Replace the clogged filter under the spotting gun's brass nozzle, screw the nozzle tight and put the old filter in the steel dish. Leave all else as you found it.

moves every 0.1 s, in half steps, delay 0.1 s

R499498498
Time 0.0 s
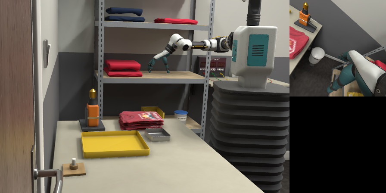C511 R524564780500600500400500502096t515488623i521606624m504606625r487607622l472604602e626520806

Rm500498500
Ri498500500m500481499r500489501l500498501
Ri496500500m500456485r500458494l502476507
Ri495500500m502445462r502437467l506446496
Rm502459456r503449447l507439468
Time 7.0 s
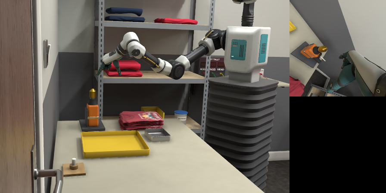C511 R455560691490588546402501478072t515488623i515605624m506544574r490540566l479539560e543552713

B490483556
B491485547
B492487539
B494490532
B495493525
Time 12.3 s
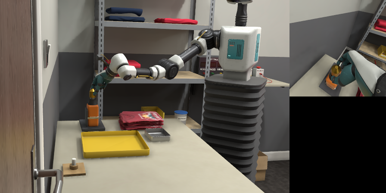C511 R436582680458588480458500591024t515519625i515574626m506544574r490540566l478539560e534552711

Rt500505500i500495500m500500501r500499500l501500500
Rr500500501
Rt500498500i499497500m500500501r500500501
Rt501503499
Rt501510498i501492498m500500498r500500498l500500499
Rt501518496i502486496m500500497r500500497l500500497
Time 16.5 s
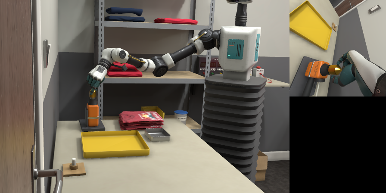C511 R436582679466594509471499404027t515517625i515576625m506543570r490541561l478540556e524553738

R493494502478596469500r500500502l500500502
R496496505473592471500m500500501r500500502
R499496510465590476500m500500501r500500502l501500501
R501496511461592483500r500500502l501500501
R503496511460592489500r500499501
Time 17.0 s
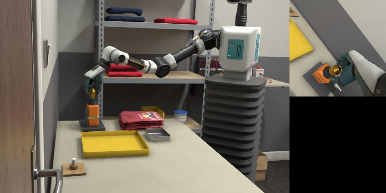C511 R435582679498600501411499454027t515517625i515576625m506544574r490541565l478540558e525552731

R506498508460588495500
R509498507464586502500l500499501
R509498505469588508500
R510498501472592511500
R511498499478594512500
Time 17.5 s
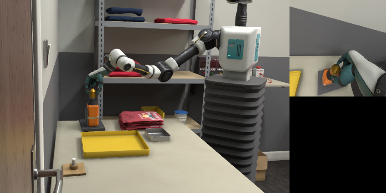C511 R436582680483593468411500545027t515517625i515576625m506544574r490540566l478539560e531560729

R511498499488582511500
R509498496496574507500
R507496496499558504500
R507494498499528502500
hold
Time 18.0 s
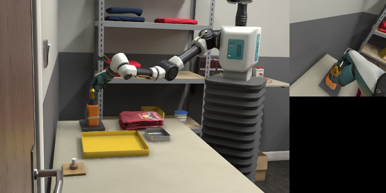C511 R436582679458588480458500591027t515517625i515576625m506544574r490540566l478539560e534552711

R503496503
R502496501500500500500
hold
R504496499
hold
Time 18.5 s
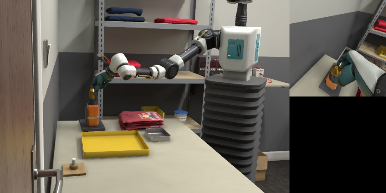C511 R436582680457588481458500591027t515517625i515576625m506544574r490540566l478539560e534551711

Rt500505500i500496500
R503496503t500506500i500495500
hold
Rt500505500i500495500
Rt499500500i500495500
